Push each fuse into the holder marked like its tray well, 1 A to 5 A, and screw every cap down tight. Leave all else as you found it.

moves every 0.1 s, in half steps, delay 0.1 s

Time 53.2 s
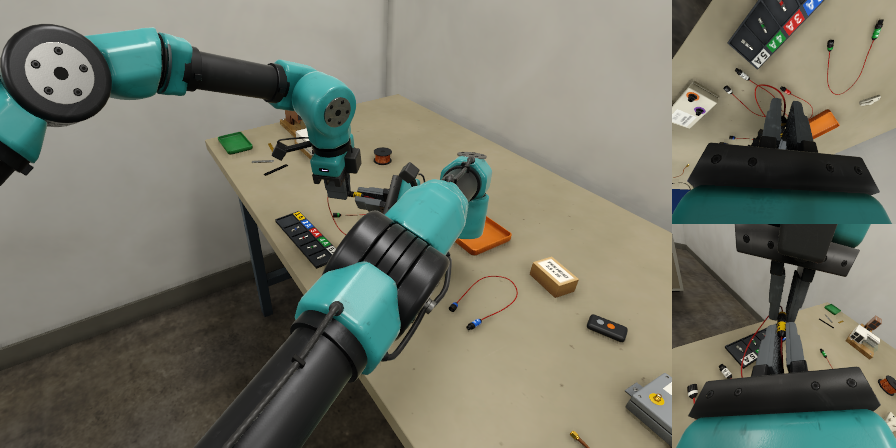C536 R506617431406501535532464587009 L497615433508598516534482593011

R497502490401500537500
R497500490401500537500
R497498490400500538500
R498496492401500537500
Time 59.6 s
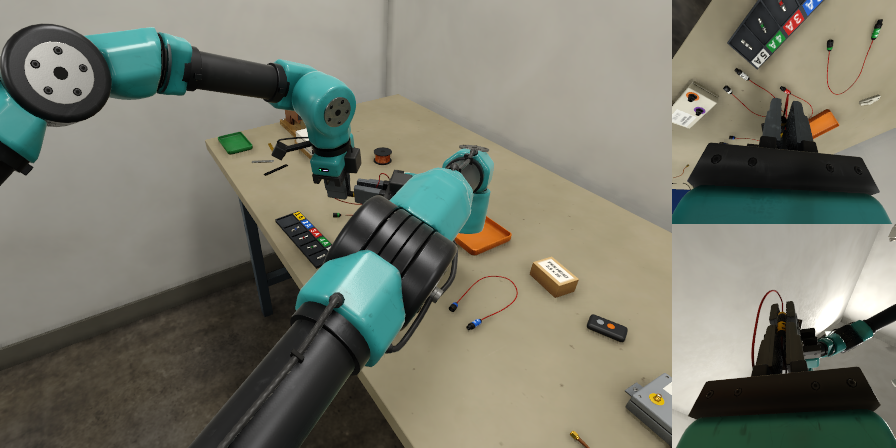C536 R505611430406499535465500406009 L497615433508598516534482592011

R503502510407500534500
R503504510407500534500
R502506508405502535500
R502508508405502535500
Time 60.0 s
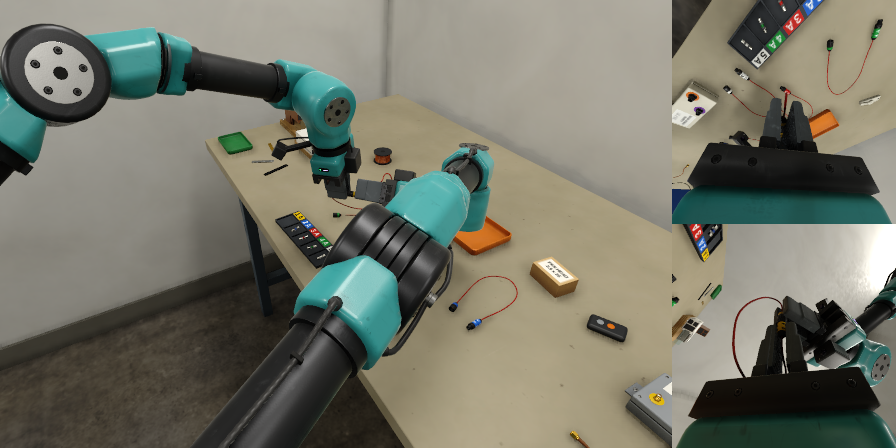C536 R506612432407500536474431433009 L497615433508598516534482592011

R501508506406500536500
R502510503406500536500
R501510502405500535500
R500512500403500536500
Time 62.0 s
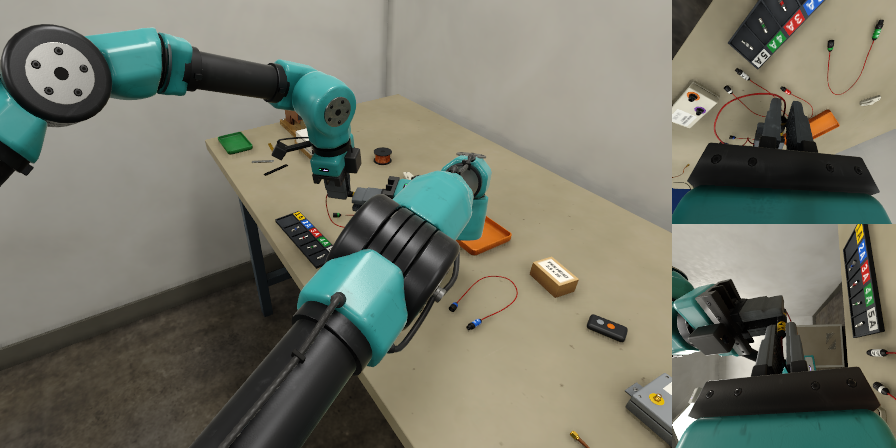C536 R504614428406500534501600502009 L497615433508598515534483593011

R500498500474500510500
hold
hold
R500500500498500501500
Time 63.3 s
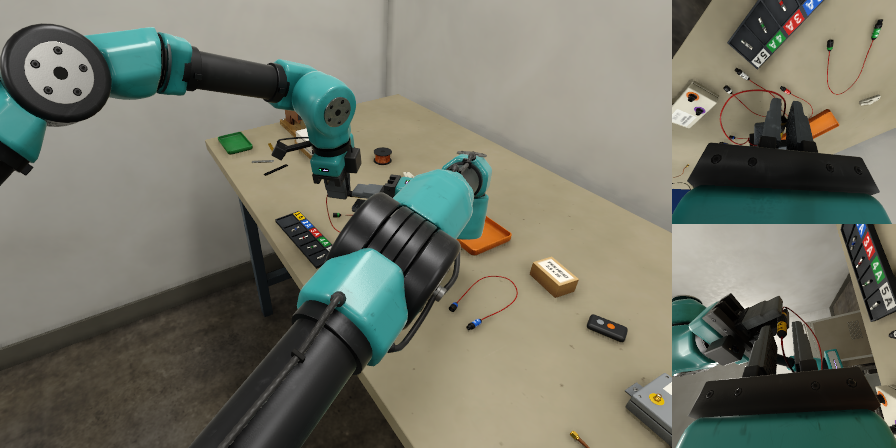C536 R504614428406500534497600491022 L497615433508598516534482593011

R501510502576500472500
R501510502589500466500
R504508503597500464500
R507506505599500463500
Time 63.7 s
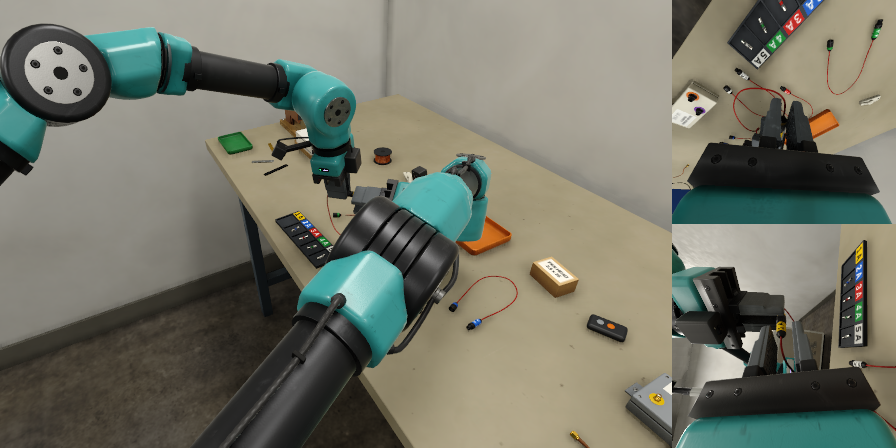C536 R504616428406501534516589542022 L497615433508598516534482593011

R510506506600500462500
R511506508599500461500
R515504506600500462500
R518500504604500460500
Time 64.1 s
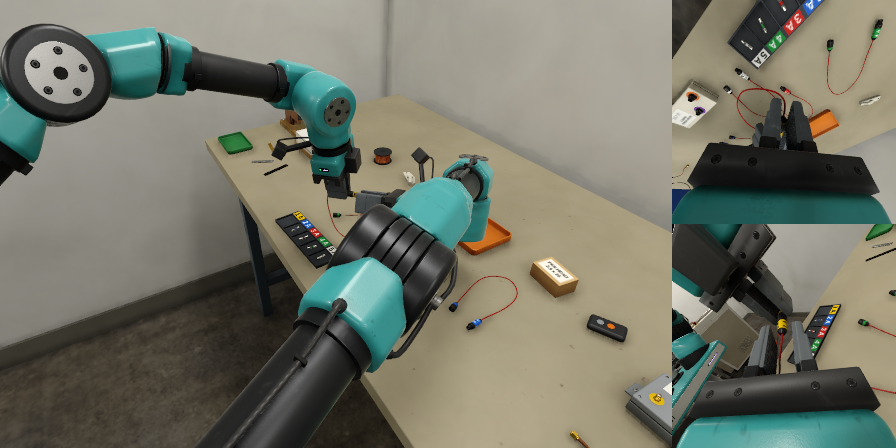C536 R506617429406502535534518592022 L497615433508598516534482593011

R523498503606500459500
R526496502604500460500
R527496499591500465500
R521494497564500476500
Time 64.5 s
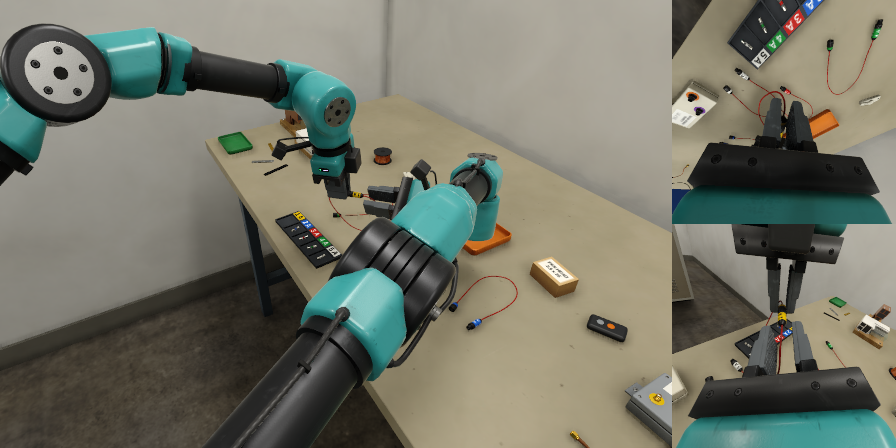C536 R511617430407502536529446579022 L497615433508598516534482593011

R513496495538500486500 L502502495
R511494487516500496500 L505504481498500501500
R517488472 L511508457497500502500
R527482453498498501500 L518516430492500502500
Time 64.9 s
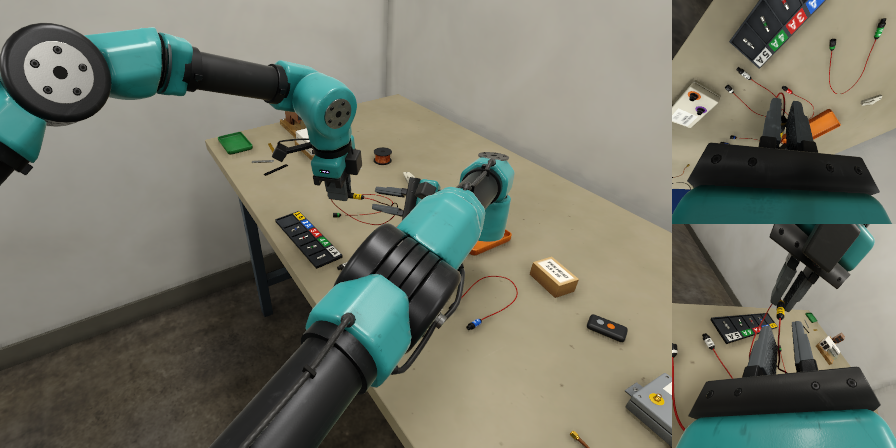C536 R515615428407501536521420557022 L497616430508599515534483593011

R535478439 L525520410490500503500
R538474433 L527524400490500503500
R539472430 L529524392492502502500
R536474434 L529524392492502502500
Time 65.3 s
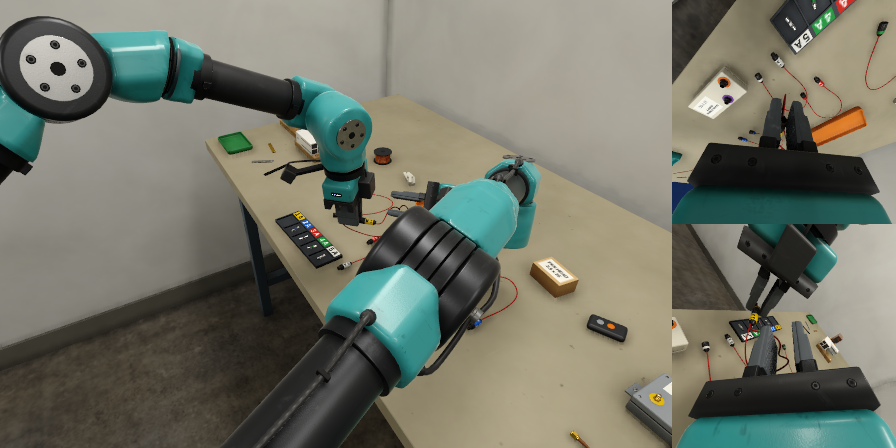C536 R523610414407501536521421557022 L503620410506599509534490594011

R531480444502500499500 L529526392491500505500
R521486461 L530526394493500504500
R512492480 L530524394494500501500
R503496494 L527524393494500501500
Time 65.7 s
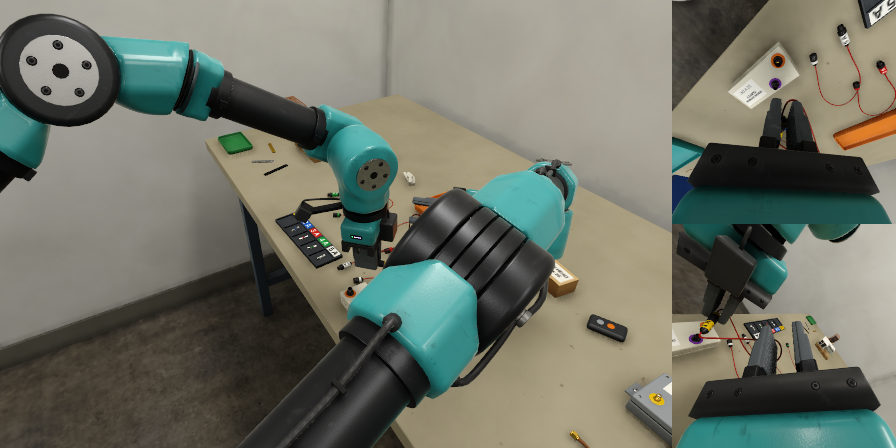C536 R529606404407501536521420557022 L509626386504600504534495594011

L528526398495500503500
L525530406495500503500
L522538424
L516550450
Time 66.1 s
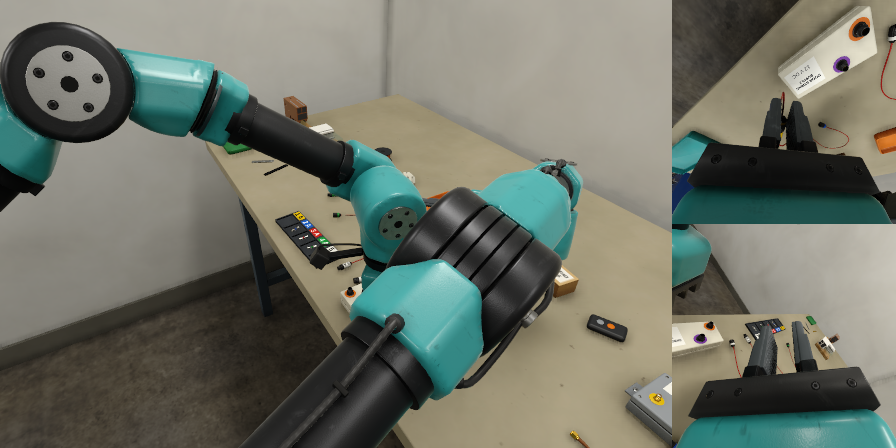C536 R529606403407501536521420557022 L515631367502600500534499594011

L508560470
L503560489
L502550499
L501538502
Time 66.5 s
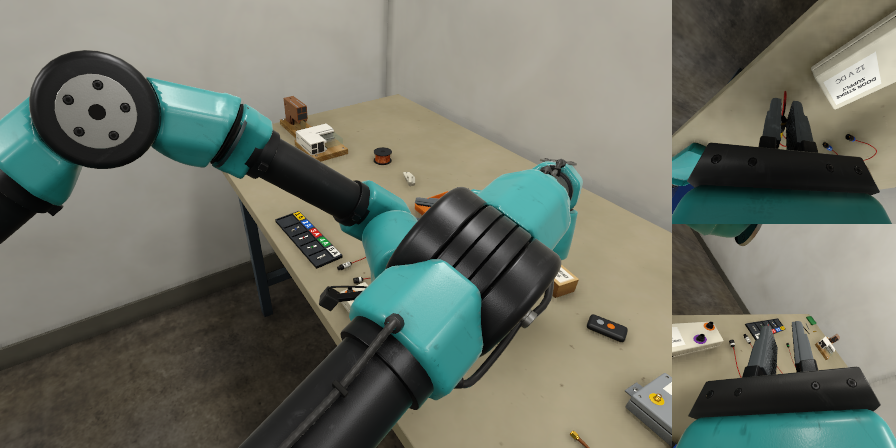C536 R529606403407501536521420557022 L517643359502600500534500594011

L500526500
L500514500
L500506500
hold
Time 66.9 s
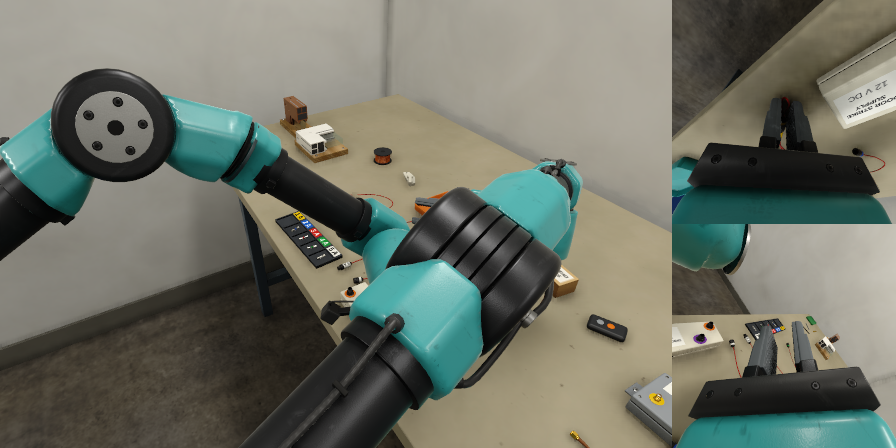C536 R529606403407501536521420557022 L517649359502600500534499594011

hold
hold
L500502500498500501513
hold
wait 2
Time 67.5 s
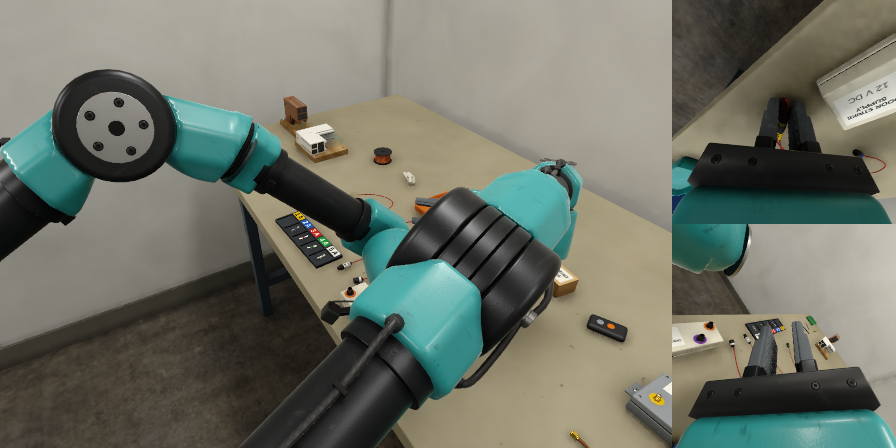C536 R529606403407501536521420557022 L517650359502600499534500594021

R506500494500502500500 L500496500
R513502482497502499500 L500488500
R527504462494504501500 L501476502502502499500
R544506439491508505500 L504464503506506499500
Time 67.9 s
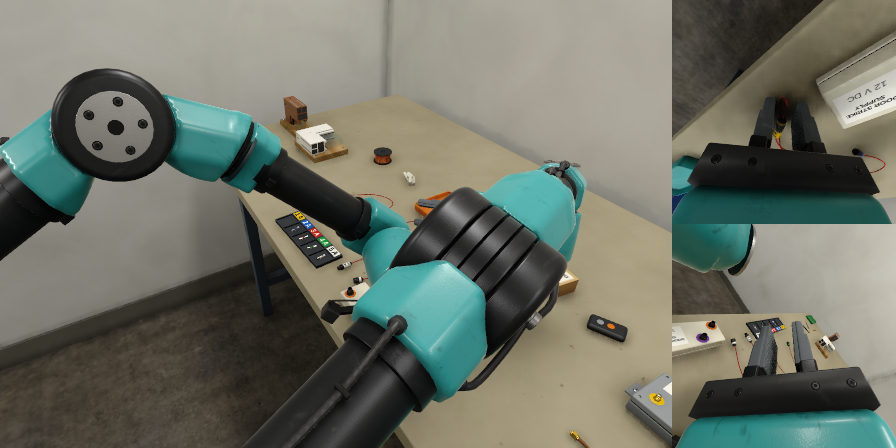C536 R531606400407502537521421558022 L517648359502600499534500594024

R558508419488512507500 L510458506512516498500
R563512408487512505500 L518462511520530495500
R564516400485512506512 L525470516530540492500
R556522400485512506500 L530478517536548491500
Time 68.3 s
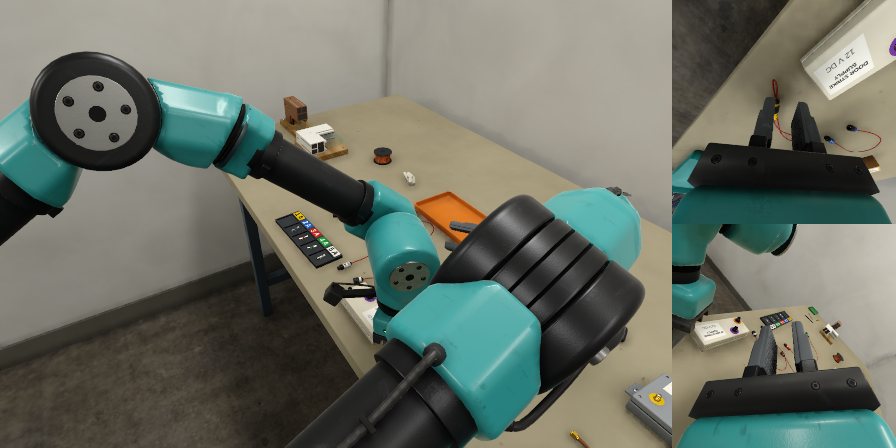C536 R542608385410501544529427562022 L519640361505600508546491588024

R550532397483512507500 L533482518539554492500
R541544397483510510500 L535482517540556494500
R527550405482508512500 L536484519539554496505
R517556411482506512500 L536488519540554498500
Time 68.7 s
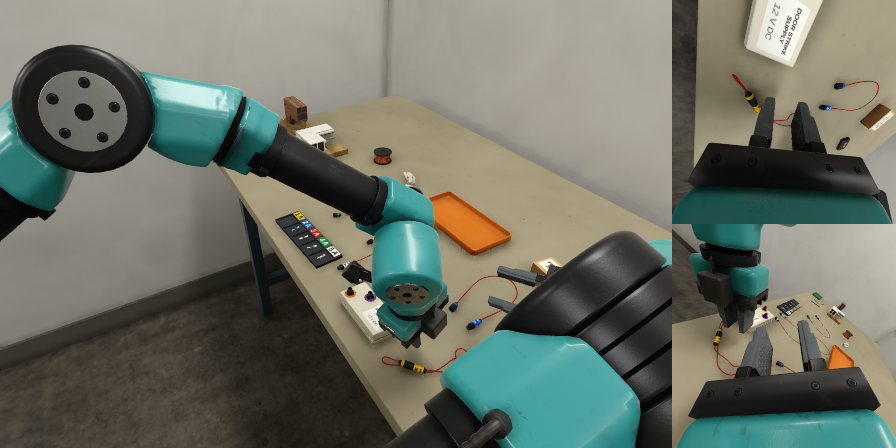C536 R553615362414502552539437567034 L526636365518593531574466558024

R508552429484502511500 L535492517539554501500
R501538453489502509500 L534494515540554503500
R499522473494500506500 L536496515540554503500
L536500515540554505500
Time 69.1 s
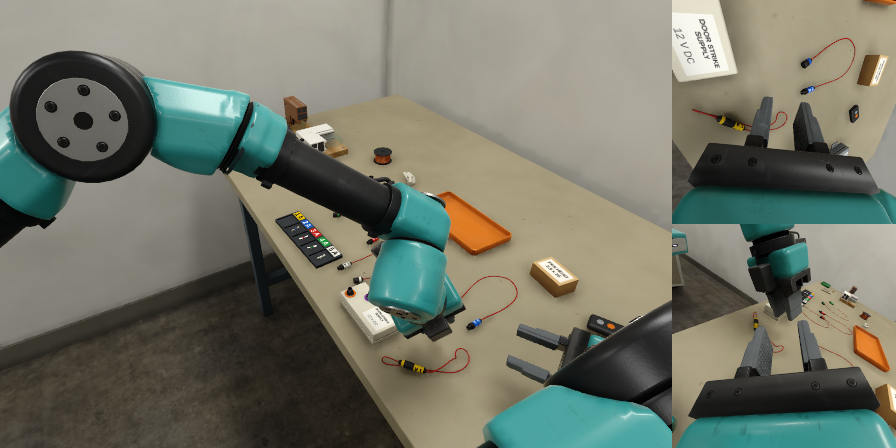C536 R555626347416500555547449572034 L534634369534582546589456511029

L537504516541554507500
L536506515542554509500
R500502500 L536508515542554509500
L537512514543554511500
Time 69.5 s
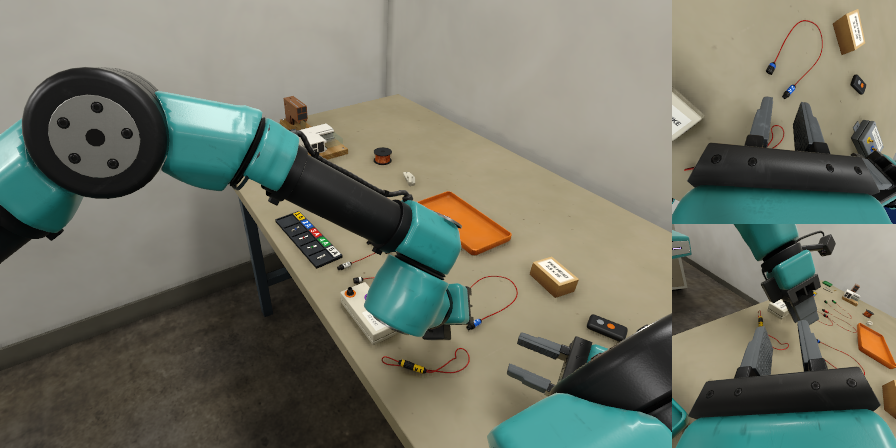C536 R555627345416500554547450573034 L542635372551569551586465462029

R500500500 L535516513541550512500
L531514510538546511500
L525514509532538508500
L520510507522526506500
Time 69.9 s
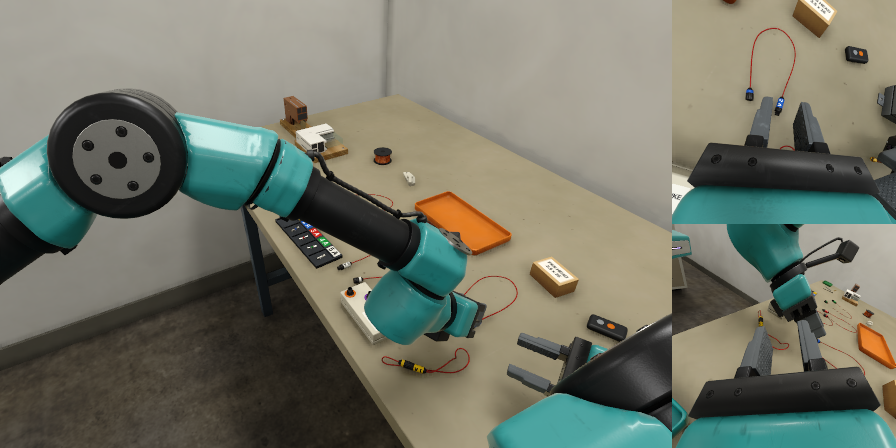C536 R555627345416500554547450573034 L549637375565559548565489425029

L511506503514516504500
hold
L500500500
hold
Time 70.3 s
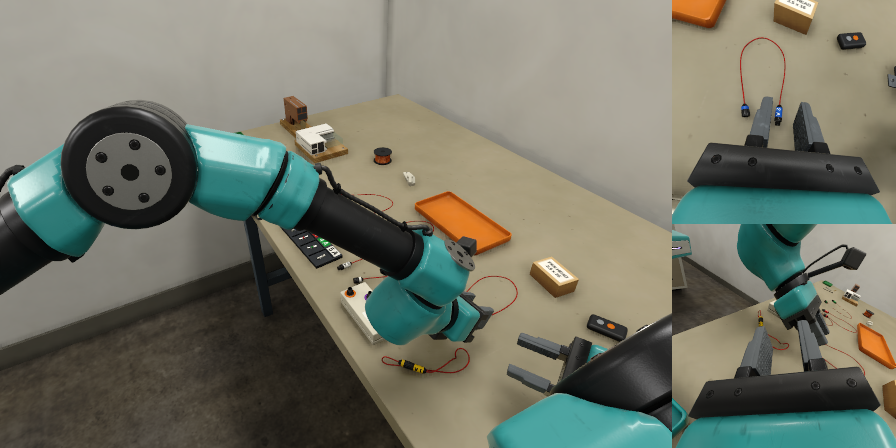C536 R555627345416500554547450573034 L552639376570556545554500416029

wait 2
L501506502500500500492
L505512504
L507518508500498500500
L507522508
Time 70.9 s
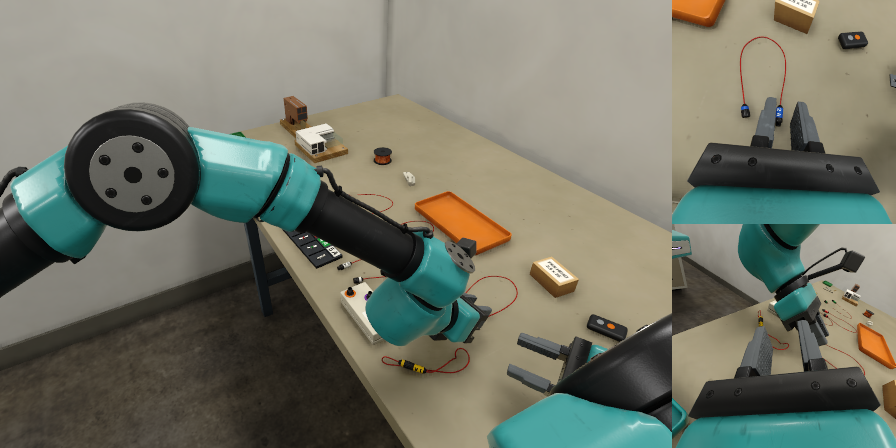C536 R555627345416500554547450573034 L553640377570556545554500416021

L503526505
L502524503
L501516502
L500510500
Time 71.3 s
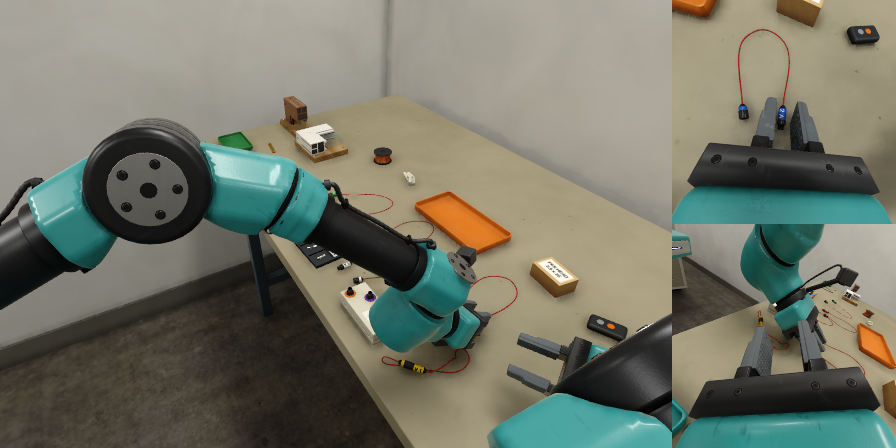C536 R555627345416500554547450573034 L554645378569556545555500416021

hold
L500502500
L500502500500500500479
hold
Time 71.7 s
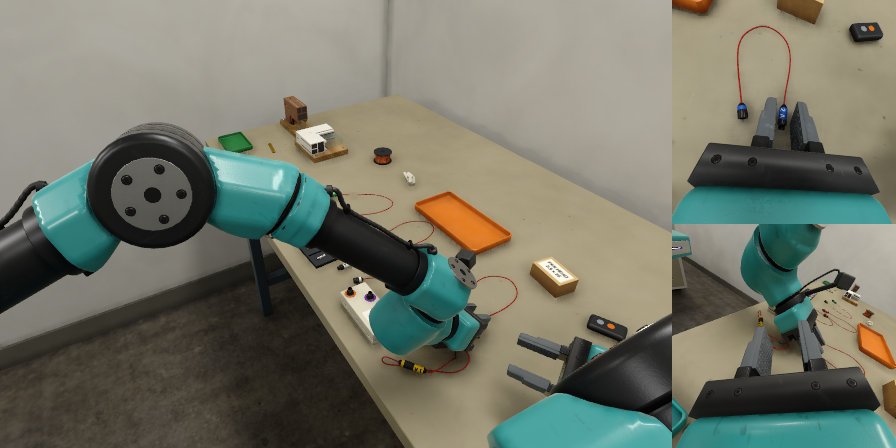C536 R555627345416500554547450573034 L554646378569556545555500416021

hold
hold
hold
hold
hold
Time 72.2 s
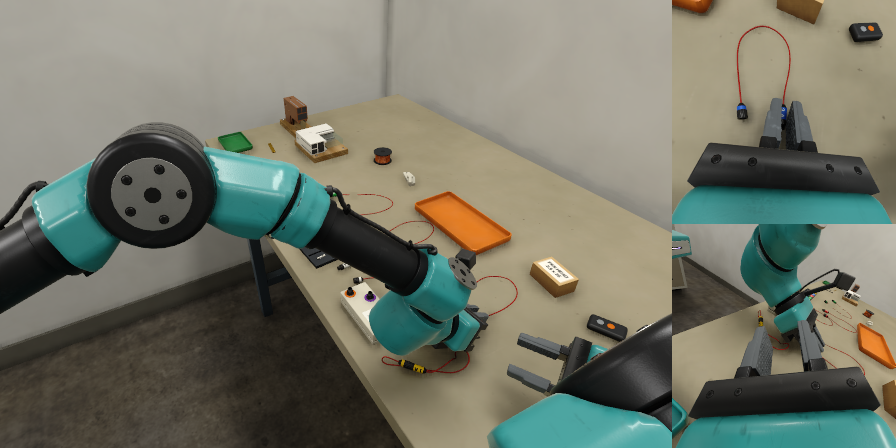C536 R555627345416500554547450573034 L554646378570556545555500416010

L500494500
L497484499
L493470495505506502500
L485460485514516504500
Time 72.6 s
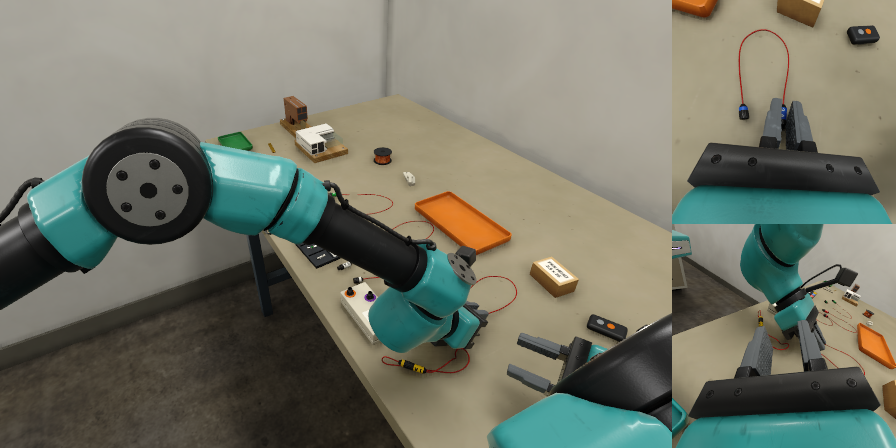C536 R555627345416500554547450573034 L553644378570556545554501416010

L471456473524528507500
L461458462533538509500
L455460456536546507500
L452462456535550506500
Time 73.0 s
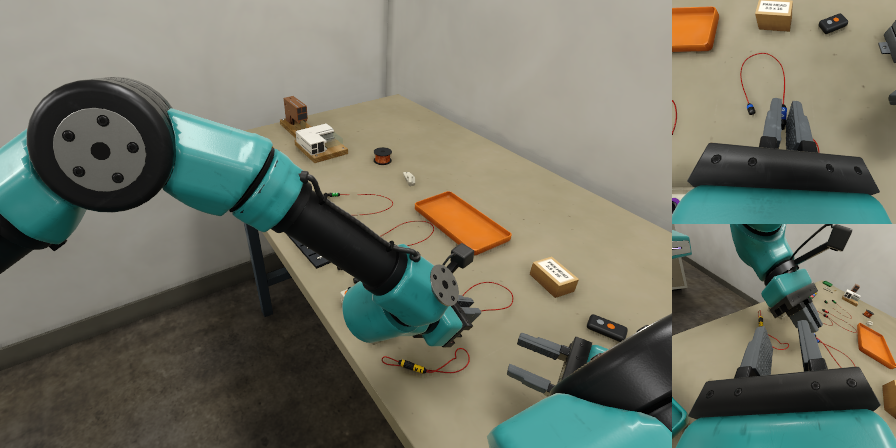C536 R555627345416500554547450573034 L546635371577551538532521408010

R493500504500498500500 L453462453532552505500
R483500507500496500500 L450462452527552503500
R468500513500490500500 L451464449522554502500
R453500522500484500500 L458466450518552499500
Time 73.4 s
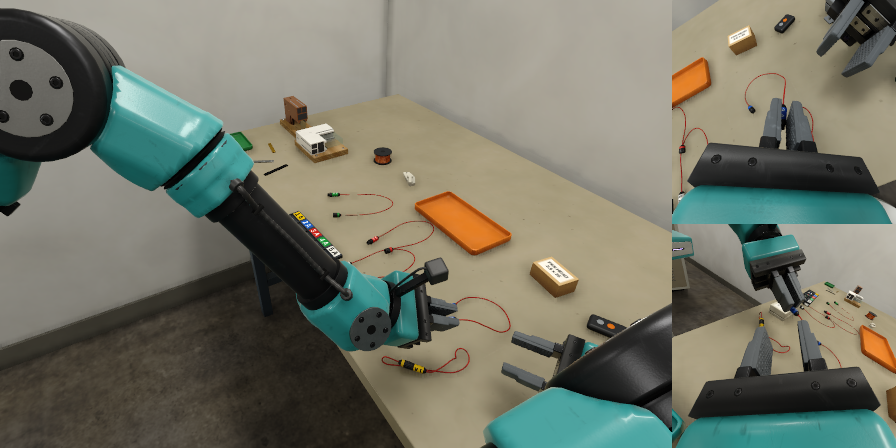C536 R553627346415500552545450574034 L535626361587547516494543410010

R442500528500482500500 L472474458512542498500
R439500527500480500500 L490484466506530499500
R448500522500482500500 L506494478504516500500
R465500515500488500500 L513498490
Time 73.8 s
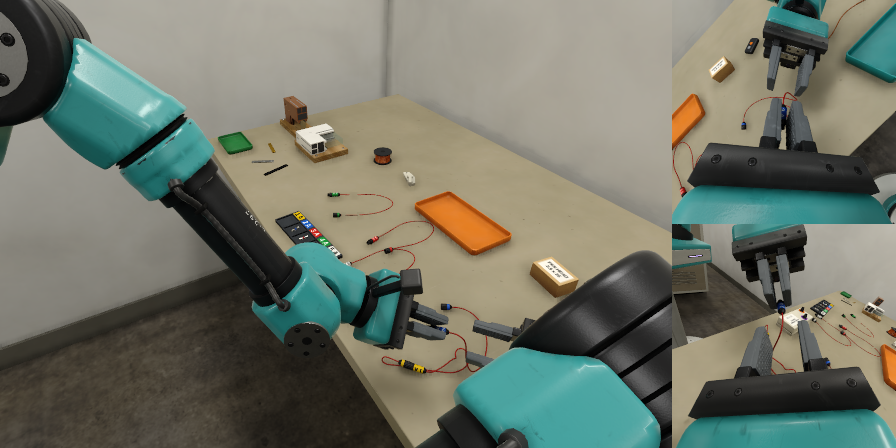C536 R539627352408500538533450580034 L531621351588547495469550419010

R483500507500494500500 L510500497
hold
hold
hold
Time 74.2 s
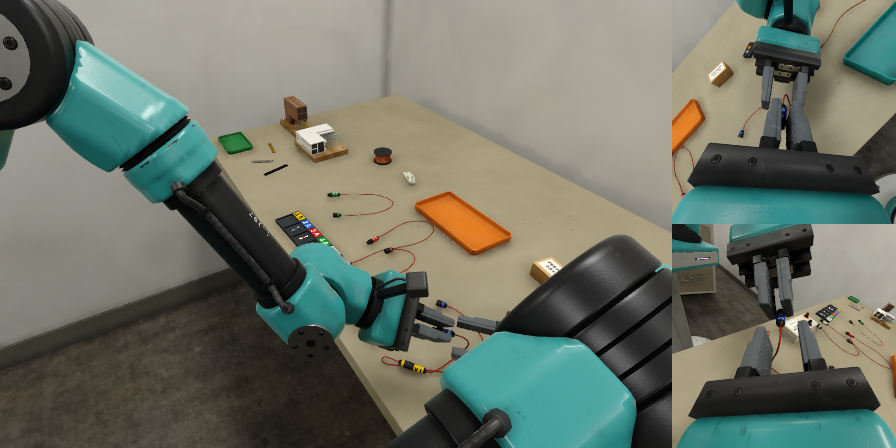C536 R537627353407500536531450581034 L532621351588546495469550419010

hold
R497500499500498500488
R496500500
R492498502500498500500
R489498501499496498500
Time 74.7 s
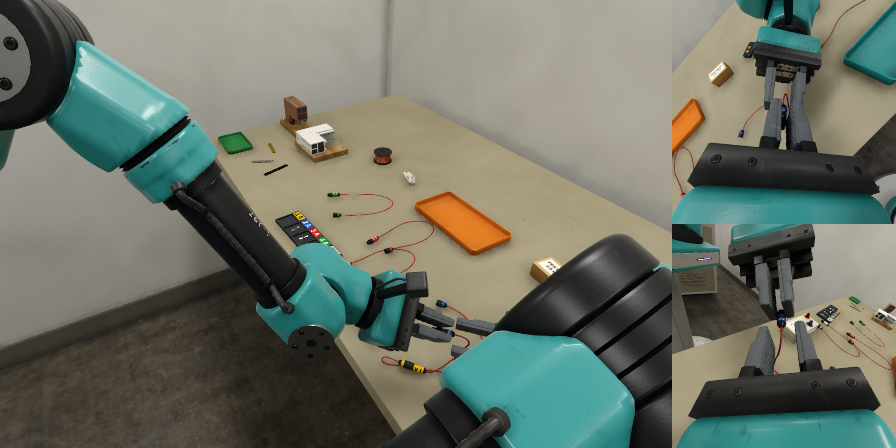C536 R536627353406500535530450581023 L532621351588546495469550419010

R488498502
R490498503
R494500501
R496500500
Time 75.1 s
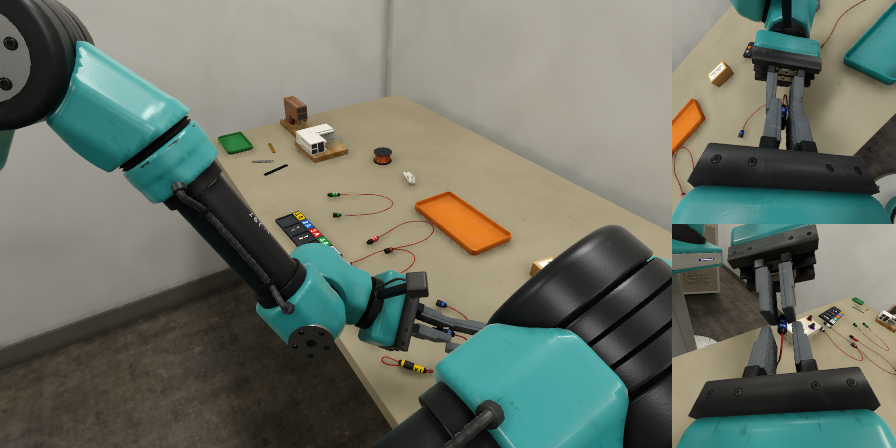C536 R534626354406501533528450582022 L532621351588546495469550419010

R498500501
hold
R500500500500500500478
hold
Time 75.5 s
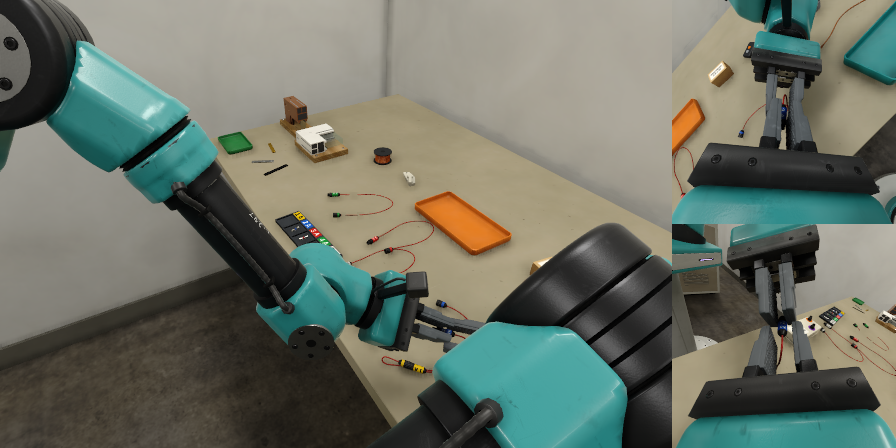C536 R534626354406501533528450582022 L532621351588546495469550419010

hold
hold
hold
hold
L502500499500500500511
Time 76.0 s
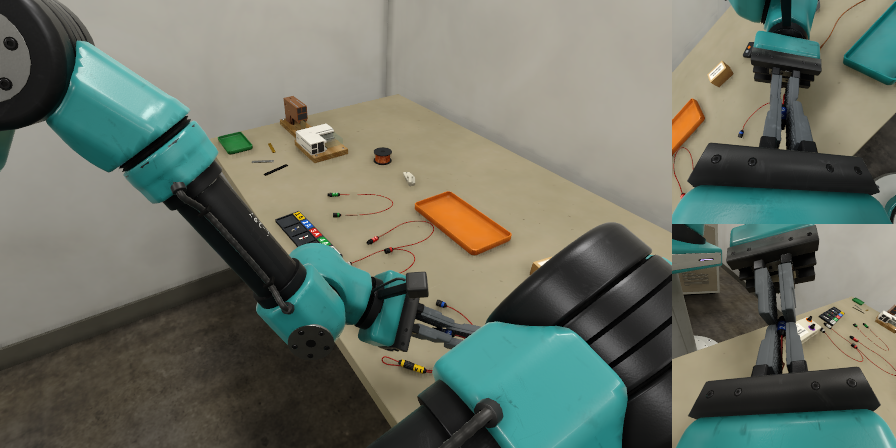C536 R534626354406501533528450582009 L532621351588546495469550419010

hold
hold
hold
L496498500
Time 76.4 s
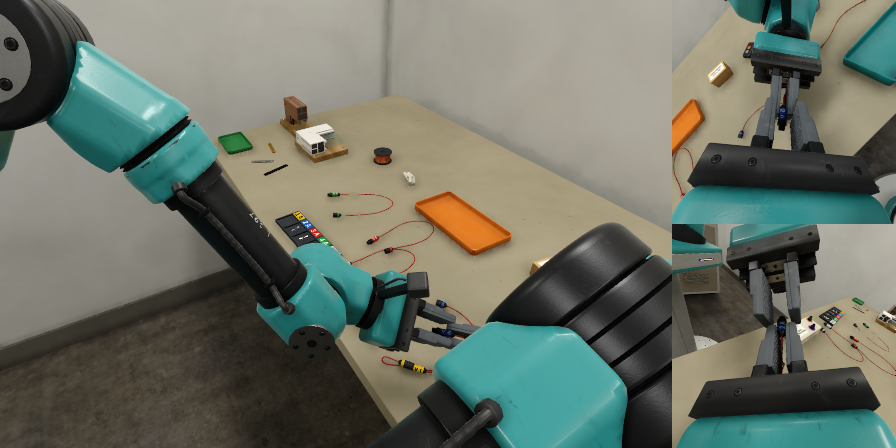C536 R534626354406501533528450582009 L532621351588546495469550419021

L489494501
L481490506498498501500
L469486515497496502500
L457490533495492503500
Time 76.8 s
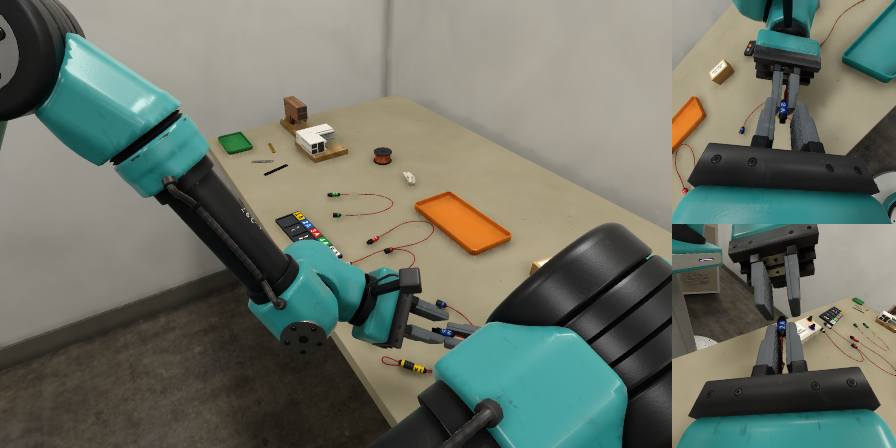C536 R534626354406501533528450582009 L529620352588547496470549418021

L452502557490484503500
L447512578487478505500
L446518592485474506500
L446520596485472506500
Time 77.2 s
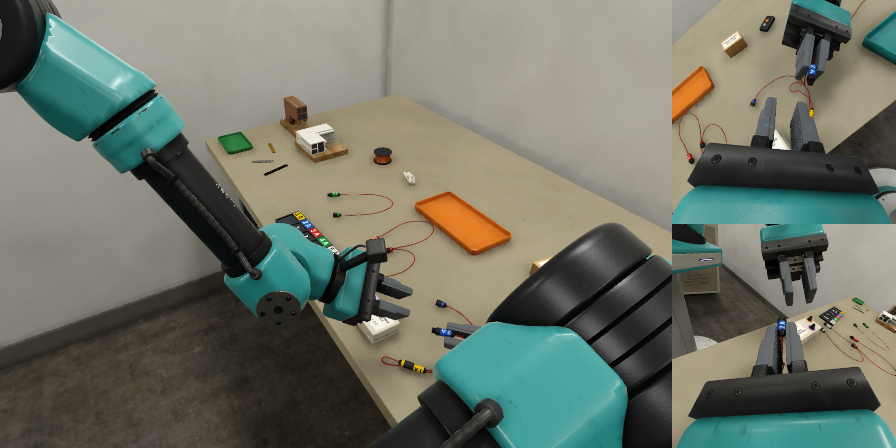C536 R534626354406501533528450582009 L518620366587549503480542411021

L445522599483472507500
L444520597484470504504
L444518597485470502500
L444520597485470502500
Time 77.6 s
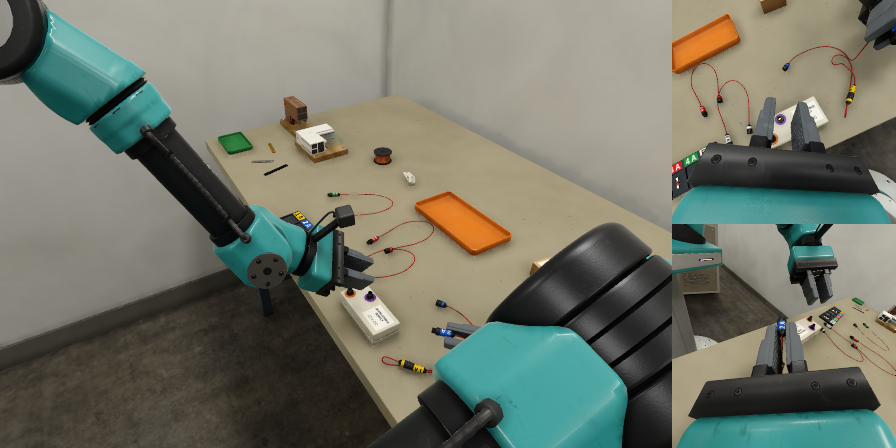C536 R534626354406501533528450582009 L506625387583553516499530405025

L446520596485470502500
L444520597487470501500
L444520597487470501500
L444520597486470499500
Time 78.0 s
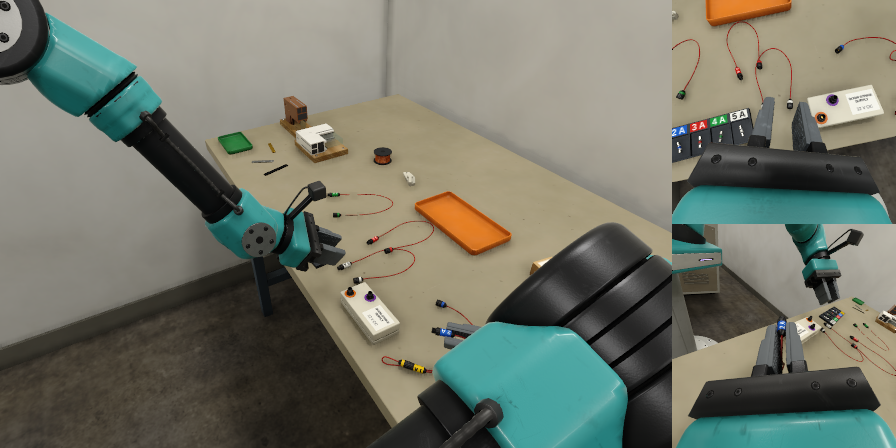C536 R534626354406501533528450582009 L492630411577557529523517404025

L444520597487470498500
L443520596489468497500
L443520598488468495500
L445518595490470494500
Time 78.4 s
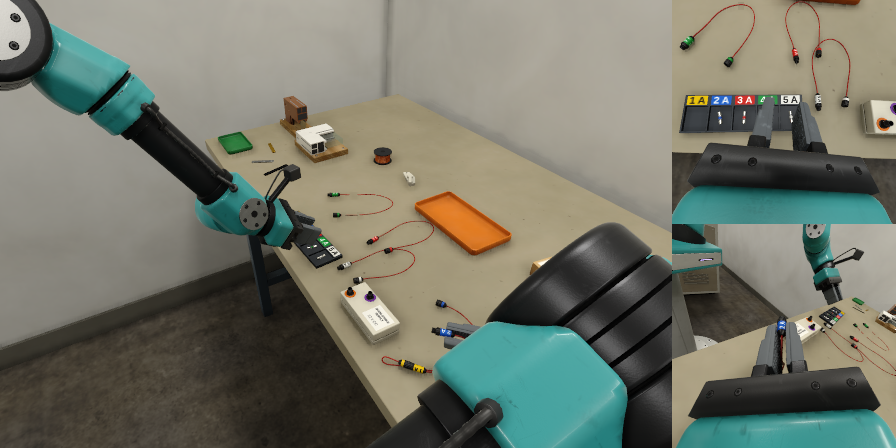C536 R534626354406501533528450582009 L481634430571558540543509410025

L448518588490472494500
L459514571493478495500
L472510548496486497500
L484504525497492499500
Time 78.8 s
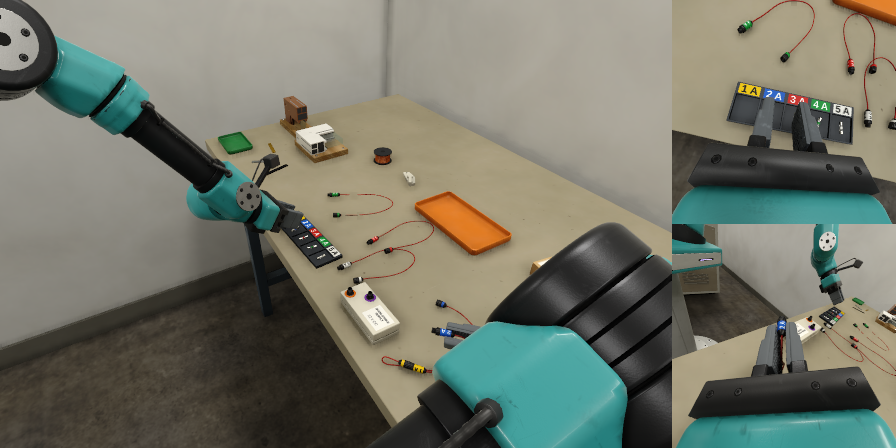C536 R534626354406501533528450582009 L471637447566558548559501419025

L494502510
L499500503500498500500
L500500500
hold
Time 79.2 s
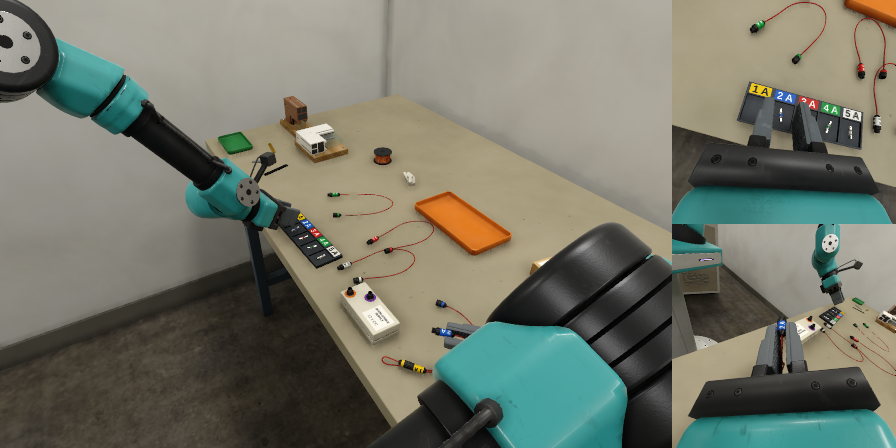C536 R534626354406501533528450582009 L469638450564558549561500421025

hold
L503504501500500500485
L505512502
L507520505
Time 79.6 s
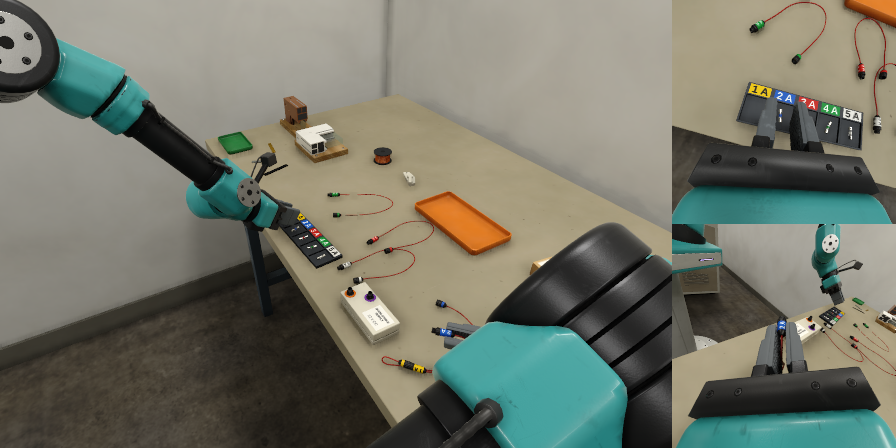C536 R534626354406501533528450582009 L470638450564558549561500421015

L508524507
L505524504
L501522502
L500516500
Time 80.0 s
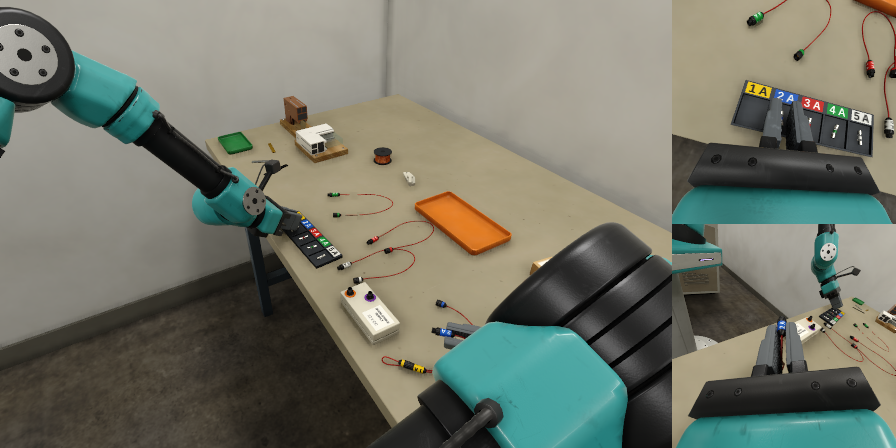C536 R534626354406501533528450582009 L471644451564558549561500421010

L500510500
L500504500
hold
L500502500500500500490
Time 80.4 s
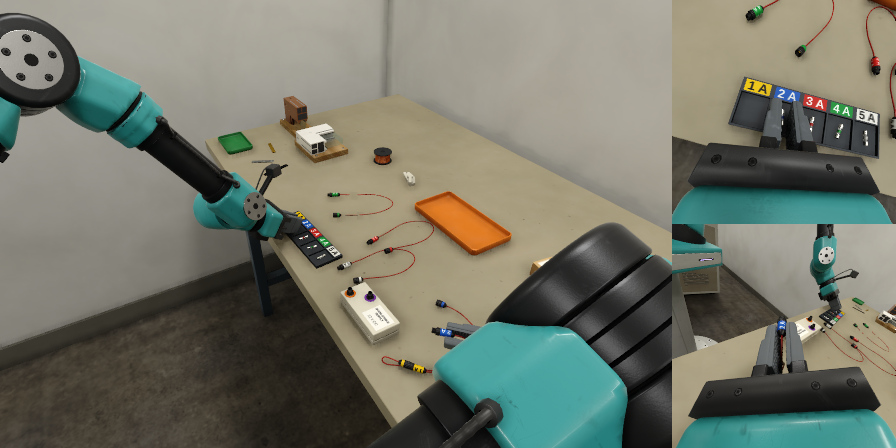C536 R534626354406501533528450582009 L471645451564558550561500421010

hold
hold
hold
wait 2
L500494500
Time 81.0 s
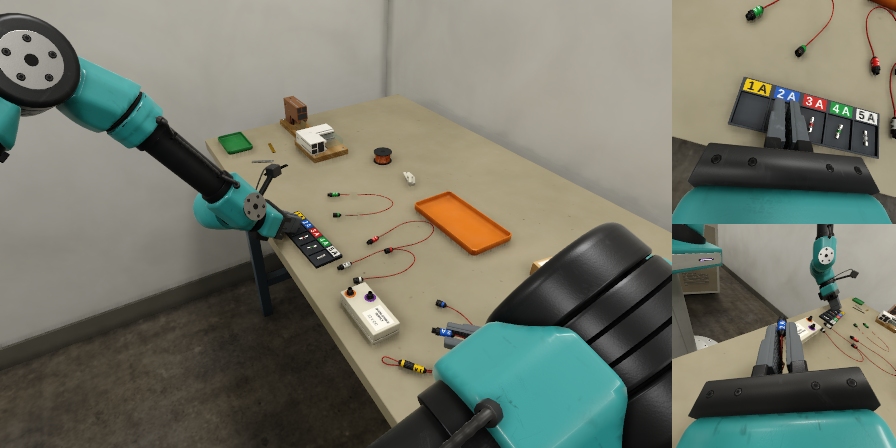C536 R534626354406501533528450582009 L471645451564558550561500421004

L503482498500502500500
L515466489504506500500
L529454477507510501500
L548446459512516500500
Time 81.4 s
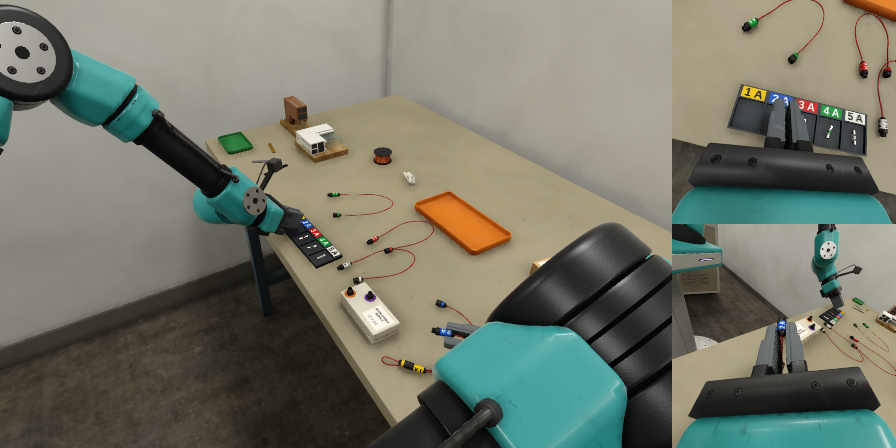C536 R534626354406501533528450582009 L474639448566557548558502418004

L567442444517522502500
L578444431519526501500
L580448421521530500500
L576454414522530502500
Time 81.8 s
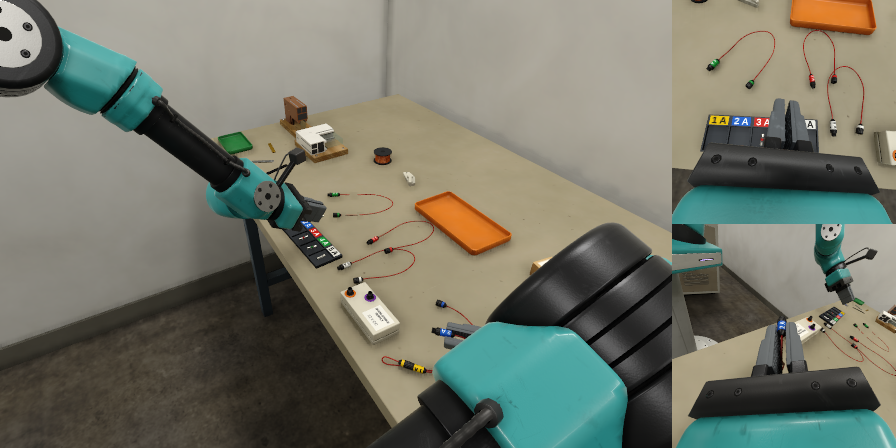C536 R534626354406501533528450582009 L488628436573552544544513411004

L572460407522530502500
L564468400517530502500
L555476394515530503500
L551484389516530505500
